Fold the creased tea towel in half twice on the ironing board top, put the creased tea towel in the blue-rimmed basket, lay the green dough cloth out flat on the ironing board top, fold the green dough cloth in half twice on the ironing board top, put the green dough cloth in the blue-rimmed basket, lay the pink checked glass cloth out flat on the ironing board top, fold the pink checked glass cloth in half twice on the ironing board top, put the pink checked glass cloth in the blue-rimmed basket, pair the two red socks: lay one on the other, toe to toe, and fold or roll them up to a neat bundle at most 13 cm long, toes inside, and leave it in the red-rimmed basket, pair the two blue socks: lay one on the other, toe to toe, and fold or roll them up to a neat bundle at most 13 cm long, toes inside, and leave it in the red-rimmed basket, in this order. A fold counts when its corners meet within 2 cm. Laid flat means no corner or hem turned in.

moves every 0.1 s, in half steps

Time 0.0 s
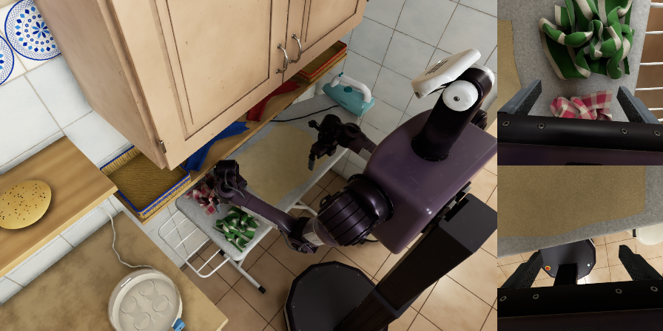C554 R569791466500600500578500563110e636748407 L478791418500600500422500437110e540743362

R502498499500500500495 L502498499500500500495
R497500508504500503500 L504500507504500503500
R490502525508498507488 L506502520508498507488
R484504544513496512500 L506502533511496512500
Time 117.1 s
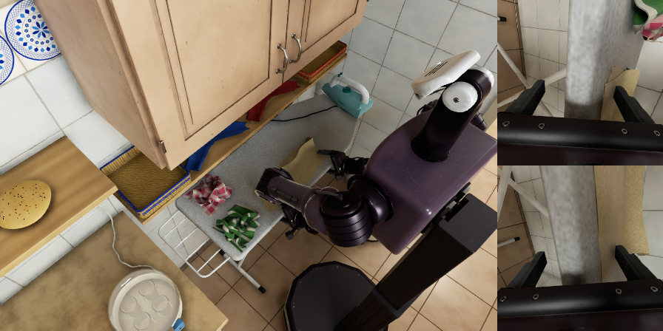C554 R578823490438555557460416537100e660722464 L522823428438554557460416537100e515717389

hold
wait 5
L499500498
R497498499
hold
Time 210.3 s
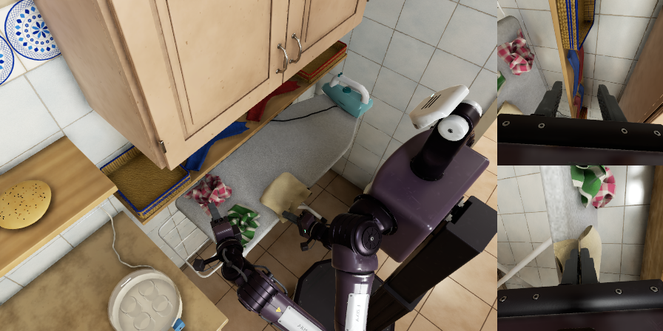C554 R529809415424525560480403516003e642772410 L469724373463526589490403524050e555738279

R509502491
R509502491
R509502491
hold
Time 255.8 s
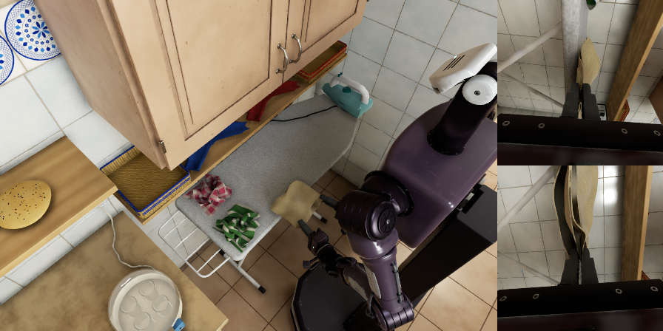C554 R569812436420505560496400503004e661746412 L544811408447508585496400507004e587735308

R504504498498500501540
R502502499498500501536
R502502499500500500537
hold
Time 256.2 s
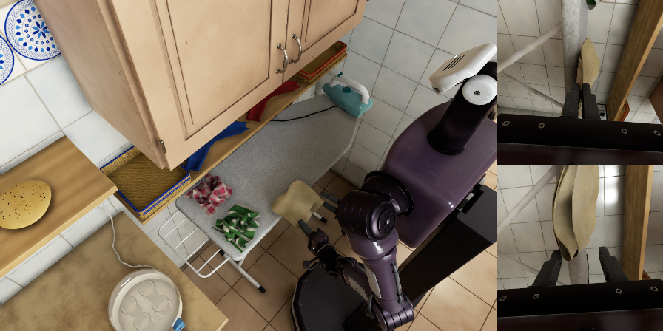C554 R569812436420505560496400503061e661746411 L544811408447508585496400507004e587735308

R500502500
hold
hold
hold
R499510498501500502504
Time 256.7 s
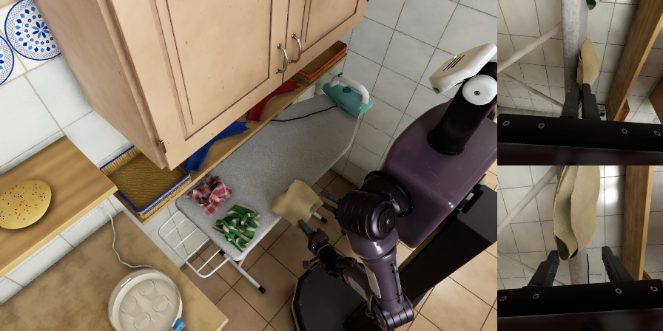C554 R569813436420505560496400503062e661746411 L544811408447508585496400507004e587735308

R498520496500500500508
R495518496
R494514496
R488508504
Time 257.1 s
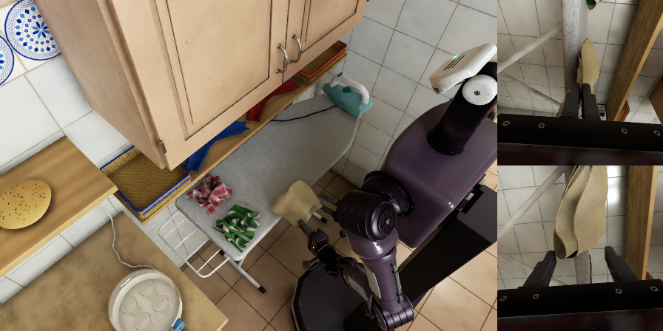C554 R568817435420505560496400503070e655746408 L544811408447508585496400507004e587735308

R483504511
R480500514
R480498514500500500496
R484494513
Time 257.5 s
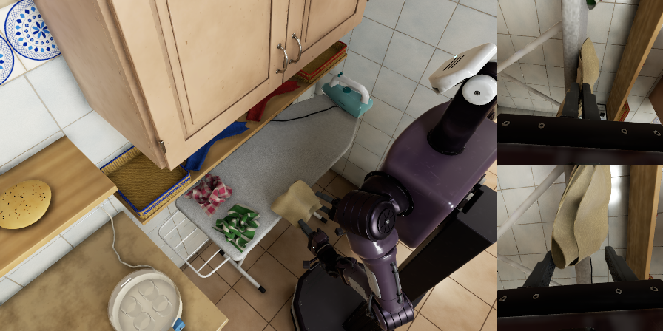C554 R563817438420505560496400503070e652747409 L544811408447508585496400507004e587735308

R488490508
R494494505
R498498501
hold
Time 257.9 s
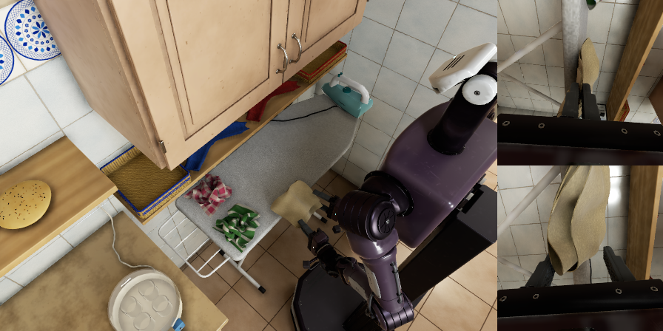C554 R561816439420505560496400503066e652747410 L544811408447508585496400507004e587735308

hold
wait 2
R502496499500500500489
R502494499500500500478
hold
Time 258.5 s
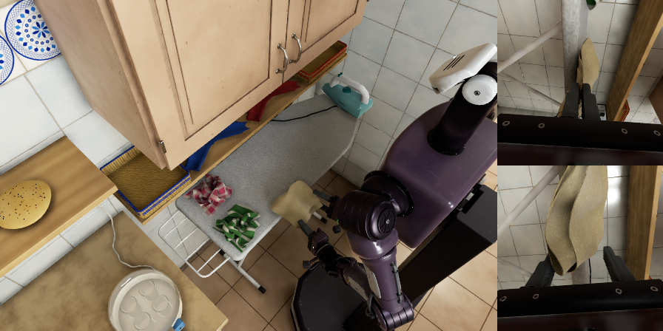C554 R561815439420505560496400503059e653747411 L544811408447508585496400507004e587735308

R501496502500500500467
R501494502
R502494499500500500484
R502496499
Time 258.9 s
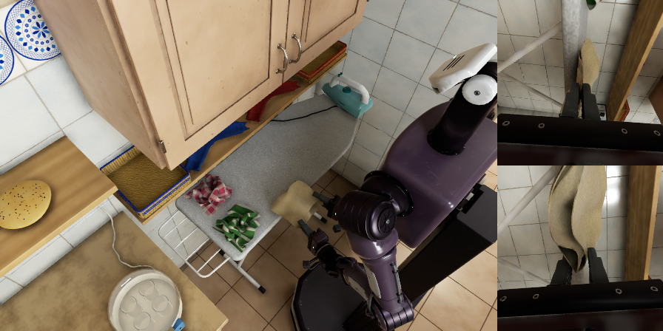C554 R562814439420505560496400504021e655747411 L544811408447508585496400507004e587735308

R502494499501500502490
R499494498
R499494498500500500494
R500494500500500500494
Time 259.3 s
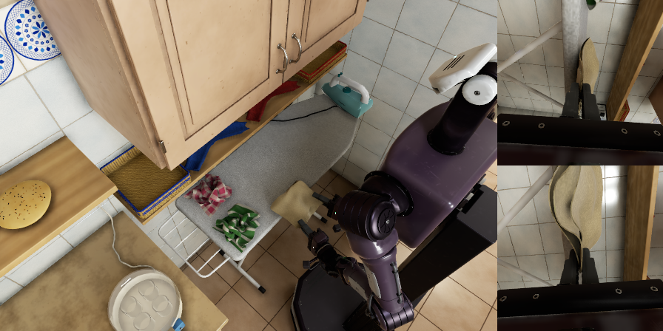C554 R561813439420505560496400503004e655747412 L544811408447508585496400507004e587735308

R503496501
R502496499
R502496499
R502496499500500500490
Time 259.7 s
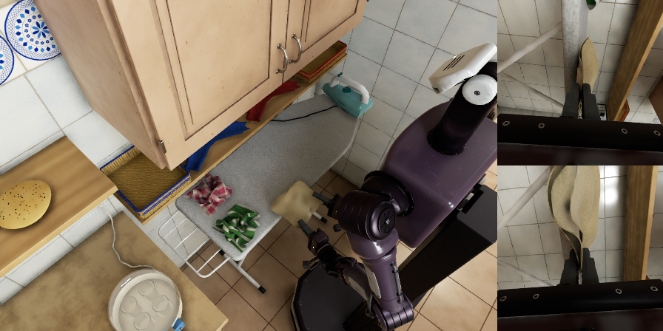C554 R561812439420505560496400503004e656747412 L544811408447508585496400507004e587735308

hold
hold
hold
hold
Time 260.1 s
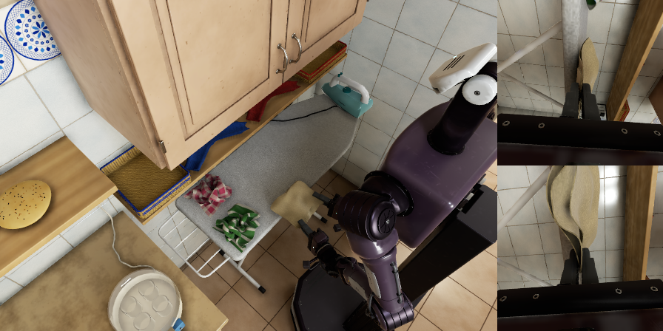C554 R562812439420505560496400503004e656747413 L544811408447508585496400507004e587735308

hold
hold
R501488506498502496500 L496488506499502498500
R502474513495506494500 L492476515497504495500
R501460520491508491500e541492542 L488464524497506490500e496488475
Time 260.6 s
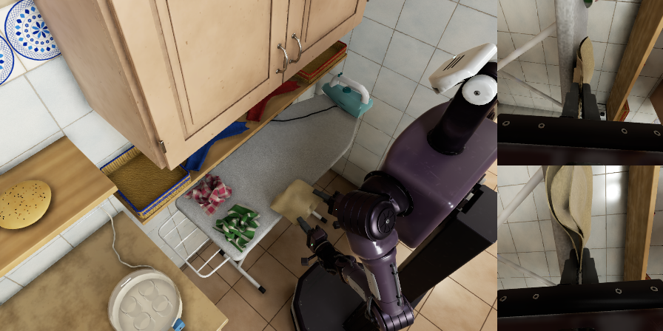C554 R562808441422509562493400506004e660746415 L543808410449511585493401509004e586734306

R501452524489508488500 L481456530496508488500e491486473
R498450526488508486500 L478454531494508488500e486488473
R494450523488508486500 L478454531491508487500
R491452522489506488500 L478454531490506485500
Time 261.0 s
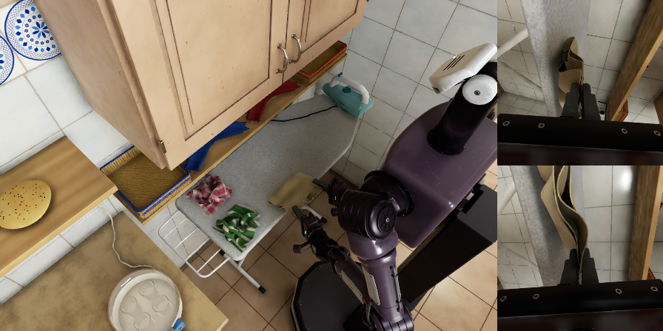C554 R560797447428523565483403516004e669744424 L538797417456521587484403516004e583732301

R489454523491506487500 L478456531490504485500
R489454526490506485500 L478456531488504486500
R487456527488506486500 L478456531488506486500
R484456526488506486500 L478456531488504486500
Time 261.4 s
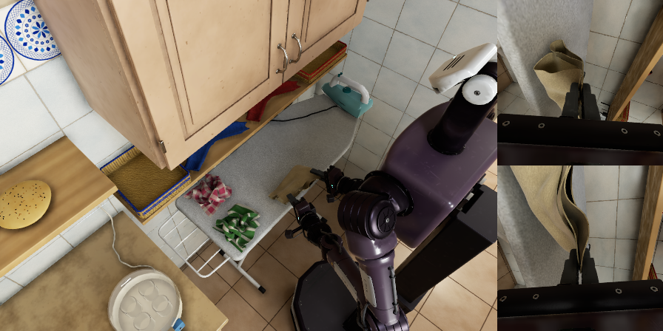C554 R558787453434536565473407525004e671742428 L533788424462534586474407525004e580732299

R482458527488506486500 L475456531488504486500
R478456527487502484500 L472456530487502484500
R475456526486500485500 L472456530487500484500
R470456529486500485500 L470456529486500485500
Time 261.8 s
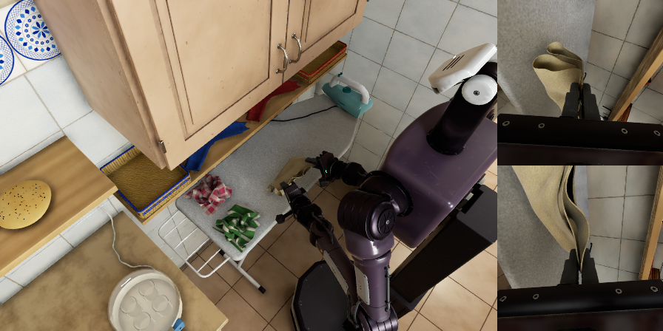C554 R552778459440551562463414535004e668743431 L526778432468546583463414534004e575735302

R468460530486500485500 L470460529486500485500
R466470531486500485500 L465470529486500485500e471528544
R464480530486500485500 L464480532486500485500e467530555
R462488535488500486500 L462488535488500486500e462530562
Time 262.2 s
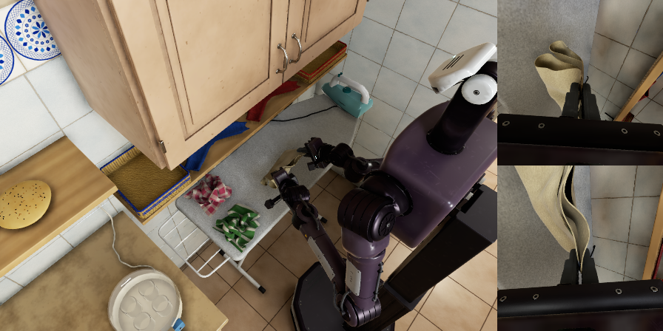C554 R544772466447563556454423543004e658745433 L518772439474558577454423543004e568741312

R461492538489500488500 L460492536489500488500e462528566
R466496531490500489500 L468496530490500489500
R477496521492500493500 L478498523492500493500
R489496510 L489498510
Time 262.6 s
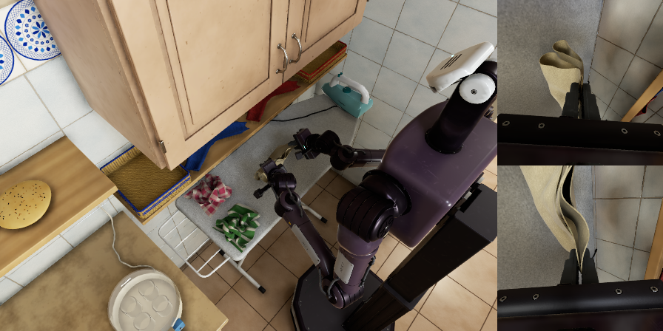C554 R536772473452571552448429548004e648746435 L511772445478565573449429548004e562746324

L500496500
hold
R504498498
hold
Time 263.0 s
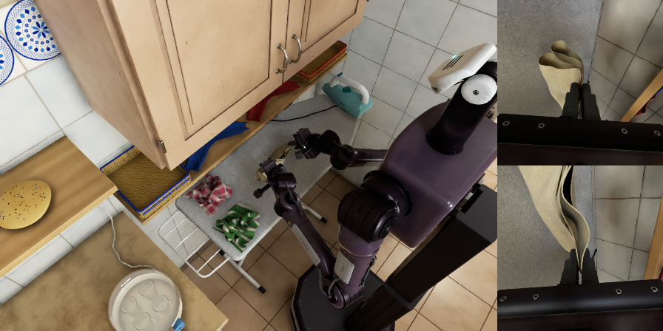C554 R537772473451570552449429548004e647746435 L511772445478565573449429548004e561746324

hold
hold
hold
hold
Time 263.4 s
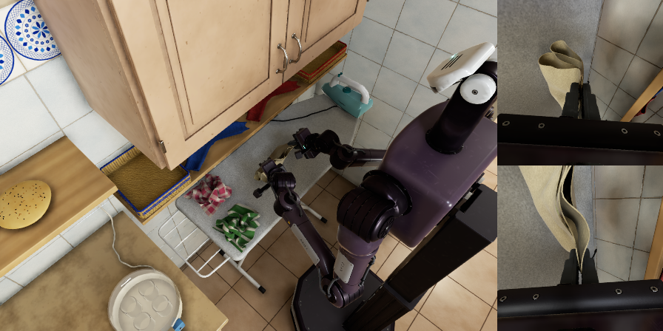C554 R536772473451570552449429548004e647746435 L511772445478565573449429548004e561746325

hold
hold
hold
R494504505 L493504508499500498500
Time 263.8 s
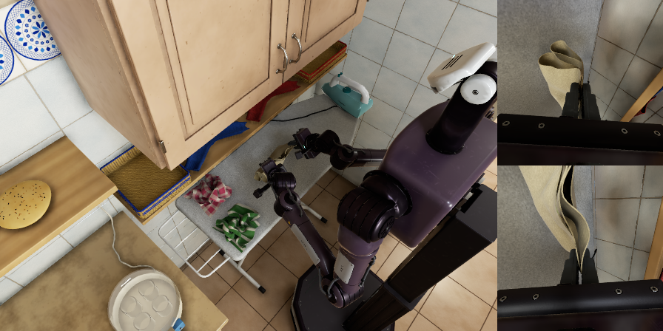C554 R536772473451570552449429548004e647746435 L511772445478565573449429548004e561746324

R485510514 L485510514
R479518520 L479518520
R479524520 L479526520
R487528514 L487530514
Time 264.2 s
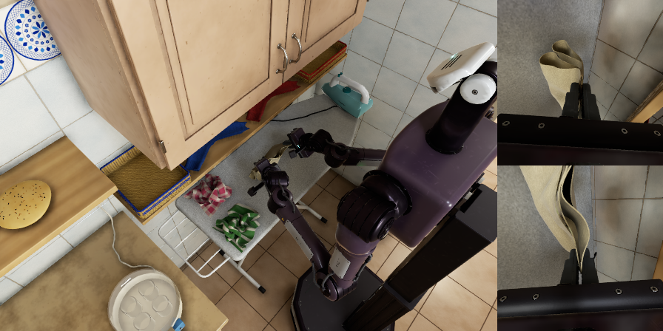C554 R531777478451570552448429548004e644746433 L506777450479565573448429548004e558747329

R496534505 L496534505501500502500
R504538495501500502500 L504538495
R511540490 L511542490501500502500e510498493
R512542489504500503500 L512542489505500504500
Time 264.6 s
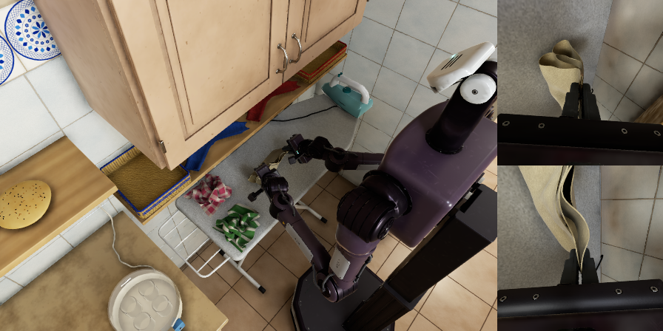C554 R532786477451569552449428548004e645747430 L507786449478564574449428548004e558746328

R512538489505500506500 L512538489505500506500
R517536485506500508500 L515536486506500508500
R520534483509500509500 L519534484509500509500
R524534481509500509500 L523532479509500509500
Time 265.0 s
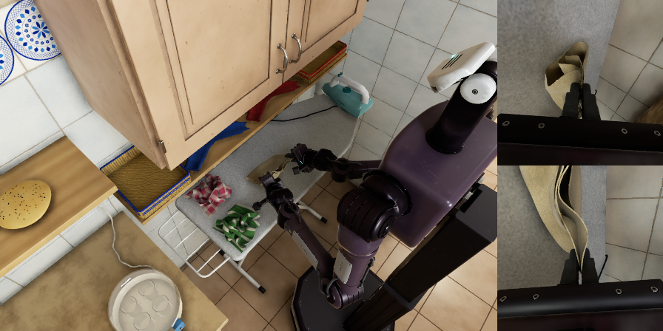C554 R536794474447563556454422543004e650747428 L510795446474558577454422543004e561745324

R523530479509500509500 L522530477509498509500
R523528479510500511500 L523528479510498511500
R523528479511500512500 L523528479511500512500
R523528479512500514500 L523528479512500514500
